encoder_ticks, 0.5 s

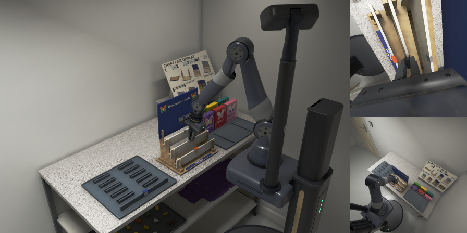R joints -17 30 112 -10 25 -64, 440 97 936, 24 0 -97, 97 -1 24, 12. Torso joints 548. Base. Camera -543 1163 1821, 64 -62 -46, -70 -71 -2
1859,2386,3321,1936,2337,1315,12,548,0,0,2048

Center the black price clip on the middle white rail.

1875,2418,3257,2008,2442,1238,0,548,0,0,2048
